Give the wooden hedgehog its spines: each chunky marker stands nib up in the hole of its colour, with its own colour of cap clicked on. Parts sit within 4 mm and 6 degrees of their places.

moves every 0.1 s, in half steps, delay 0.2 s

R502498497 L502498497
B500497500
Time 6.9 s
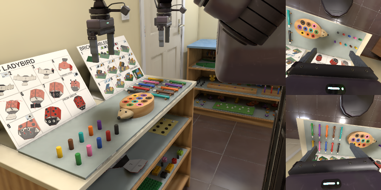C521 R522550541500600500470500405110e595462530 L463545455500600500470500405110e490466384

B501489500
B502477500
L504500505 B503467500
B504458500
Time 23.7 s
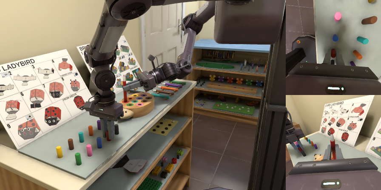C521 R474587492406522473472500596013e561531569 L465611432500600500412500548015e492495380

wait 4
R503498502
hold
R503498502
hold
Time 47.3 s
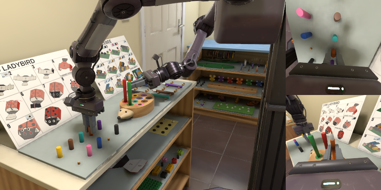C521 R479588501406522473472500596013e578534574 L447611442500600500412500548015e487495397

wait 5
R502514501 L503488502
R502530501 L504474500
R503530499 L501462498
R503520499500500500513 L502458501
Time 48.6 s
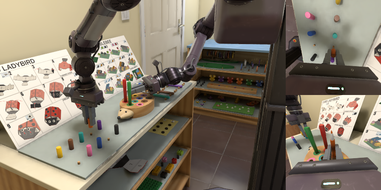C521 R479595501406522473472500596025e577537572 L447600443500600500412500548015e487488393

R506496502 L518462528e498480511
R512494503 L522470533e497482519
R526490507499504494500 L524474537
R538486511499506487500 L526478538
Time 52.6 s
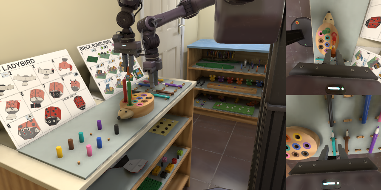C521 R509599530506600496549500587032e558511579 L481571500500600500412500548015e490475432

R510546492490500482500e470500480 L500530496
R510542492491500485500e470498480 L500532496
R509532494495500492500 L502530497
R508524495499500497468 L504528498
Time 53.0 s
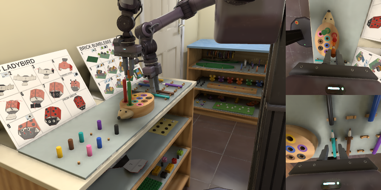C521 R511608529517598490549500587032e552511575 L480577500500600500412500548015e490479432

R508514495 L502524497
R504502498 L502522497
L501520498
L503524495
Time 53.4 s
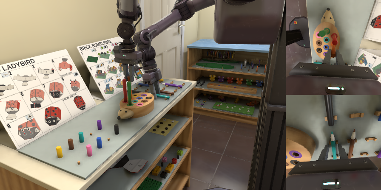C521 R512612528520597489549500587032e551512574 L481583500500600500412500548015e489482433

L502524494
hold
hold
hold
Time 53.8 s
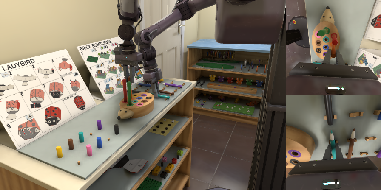C521 R512612528520597489549500587013e551512574 L481583501500600501412499548015e490482434

hold
hold
R497480498500498507500 L503510492
R497462498502494516500 L503500492500500500511
R498460499505490522500 L502498494
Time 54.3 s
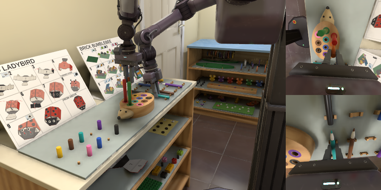C521 R512612528519598489549500587013e551512574 L481583501500600501413500548015e490483434

R499464497507486530500
R498466496506486535500
R496468495506486535500
R492470495506486535500 L502494497
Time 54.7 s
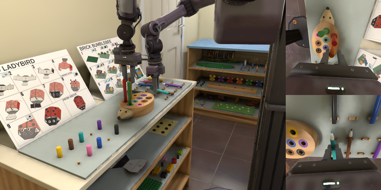C521 R511603528497600494539507592013e561507582 L480583500500600501412500548026e489482433

R489470495506486535500 L500484496
R489472495505486532500 L499460494
R489472495505486532500 L495442485500500500504
R487472494506484535500 L479454455
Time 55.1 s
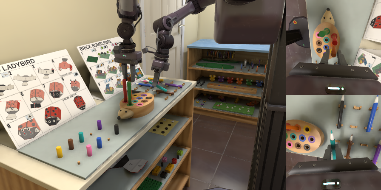C521 R508596528471596497526511596013e571505587 L480579500500600501412500548026e489480432

R485472493506484535500 L460478426e490476441
R485472490506486535500 L451494414
R485472490506486535500 L450502411
R487472494506486535500 L450508411
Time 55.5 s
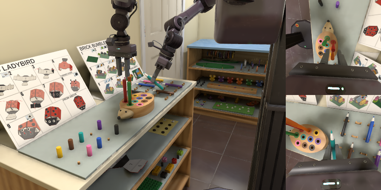C521 R505590527448585496512511599013e582504590 L473573487500600501413500548030e487474419

R486470496505486537500 L452512412
R486470496505484537500 L454518413
R484472495505484537500 L453526415e502508453
R484470495505486537500 L453534417e502510463
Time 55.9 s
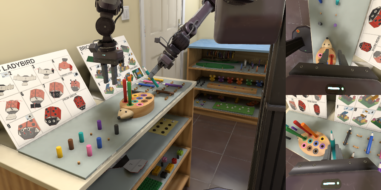C521 R502584526428569493498508600013e593503591 L462575467500600501413500548030e487475404

R484470495506486535500 L455540419e502516468
R489476495507488530500 L458548421e502524468
R491480496505492525500 L458552425e501544469
R495486497503494514500 L458554428
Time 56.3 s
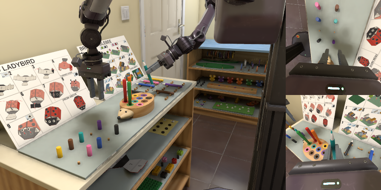C521 R499578525414549487486502599013e595506590 L451585449500600500413500549030e488478395

R499494497501498506500 L462556430
L468548439
R503500499 L475534453e503534492
L487518475499500502500e499528497
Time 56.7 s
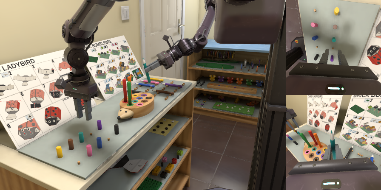C521 R498577525411544486484500599013e594507590 L442597434500600500413500548030e488487390

L498504492
hold
hold
hold
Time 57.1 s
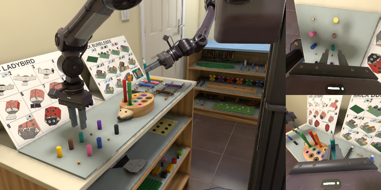C521 R498577525411544486484500599013e594507590 L441599431500600500413500549030e488490389

hold
L502498501
L503498502
hold
hold
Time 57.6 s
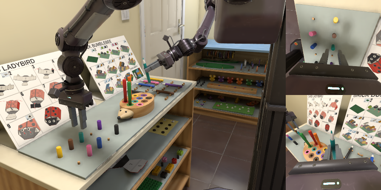C521 R498577525411544486484500599013e594507590 L441599431500600500413500548030e488490389

hold
R495502463498496506500 L503518499
R486504429497494512500e435550482 L506538499
R481506407497492515500 L504542498
R476506397498490518500 L500536500
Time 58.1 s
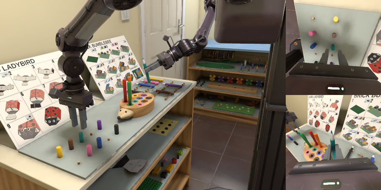C521 R497577520410541483482500598013e588512588 L441602432500600500413500548030e488492390

R472508396495490518500 L503528499
R465510406495490518500 L503520499500500500470
R465518437497492515500 L503510499
R468528472497496508500e466524468 L503502499
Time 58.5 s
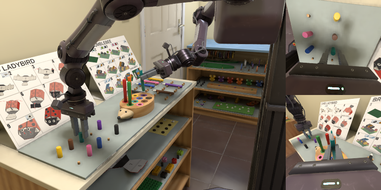C521 R490579498407528476475500597013e573528577 L441610431500600500412500548030e488496392

R482528495498498503500e478510483
R497522501
R503520502
R504518500
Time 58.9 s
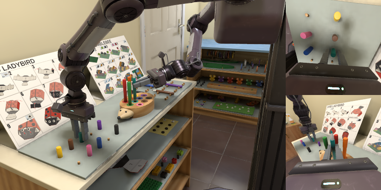C521 R484584492406522473472500596013e568532573 L441611431500600500413500548020e488497393

R503510499
hold
hold
hold
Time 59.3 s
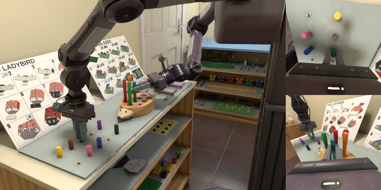C521 R485588492406522473472500596013e568534571 L441611431500600500412500548015e488497392

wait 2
R503498502
hold
R503500502
hold
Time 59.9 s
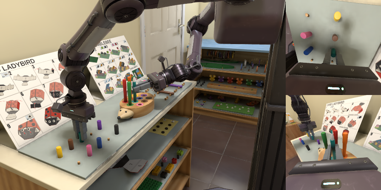C521 R485588492406522473472500596013e568533572 L441611431500600500413500548015e488497393

hold
R504516500 L503486499
R503530499 L503472499
R503528499 L502458501
R503520499500500500513 L503452502
R503510499 L507448504
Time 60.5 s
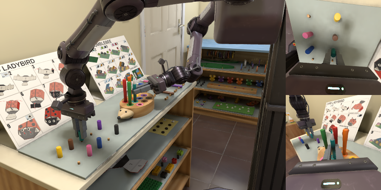C521 R485592492406522473472500596013e568536570 L441607431500600500413500548015e488494390

R502502501 L511448509e499470497
L515452517
L521458526
R506498502 L527466532
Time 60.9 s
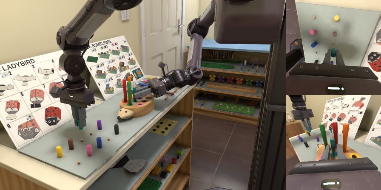C521 R485594492406522473472500596026e568536569 L442597432500600500412500548015e488489388

R514494504 L531472537
R534488510500504493500 L532476539
R552482519499506487500 L531478541
R552484538497510479500 L533480541
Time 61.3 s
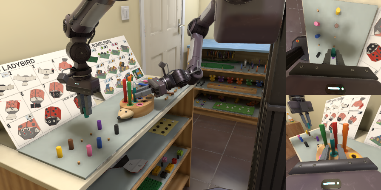C521 R487594493406523473473500596026e570535571 L448589440500600500412500548015e488485389

R542490556496514469506 L534480539
R523496567496514466500 L532478542e496486521
R509504575497514467500e526434545 L531480541
R502508578497516467500 L530480538
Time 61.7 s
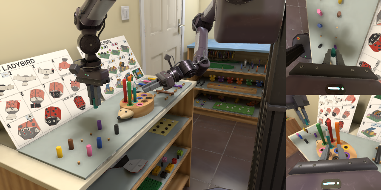C521 R497591502411540480482507598026e579526581 L455584449500600500412500548015e488483392

R502506578496516466500 L532480539
R505506577496514466500 L533480538
R506506575496514466500 L533478538
R506508575496514466500 L531478537
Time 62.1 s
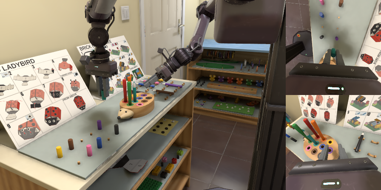C521 R497593520422561489496513599032e586511588 L461580459500600500413500548015e487481397

R505508577496514466500 L532480539
R505508577497516465500 L532482539
R505508577497516465500 L533482538e499486535
R506508575497514465500 L533482538e501476539
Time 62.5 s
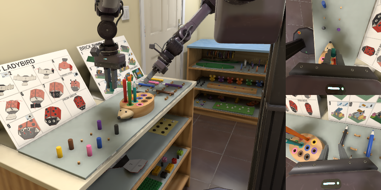C521 R497594538439579494511515598032e589503591 L468576468500600500412500548015e486480402

R509508575497514465500 L533484538e502480534
R509508575498516466500 L533488538e501492536
R506506575498516466500 L534490539e501498539
R504506574497514465500e448494492 L533492541e502500542
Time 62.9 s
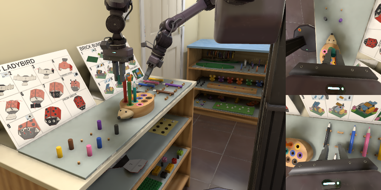C521 R498596555461592498526513596032e585501591 L475572477500600500412500548015e486475410

R504506574497514465500e441494488 L532494539e505492544
R504504574497514467500 L529496536e508484543
R507504571497514467500 L527498532e507490538
R506504561498512470500 L524500525
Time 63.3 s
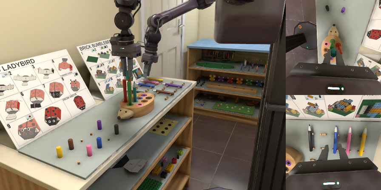C521 R499598573486599498540507592032e574500589 L482571486500600500413500548015e488473419

R503502547500510478500 L517500518
R503500525500506488500 L511500509
hold
hold
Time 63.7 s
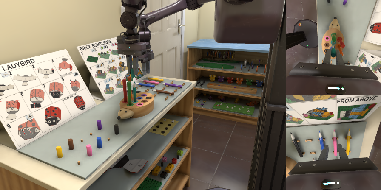C521 R499599585505600496548501587032e563500585 L486571492500600500413500548015e488473424

R504498498
hold
hold
L500500496
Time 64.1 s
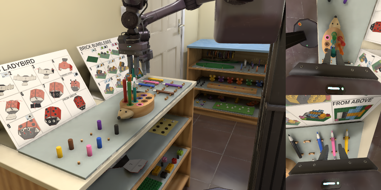C521 R500599586506600497549500587032e563500585 L486571492500600500413500548015e488473424

R500498496 L500500493
hold
hold
hold
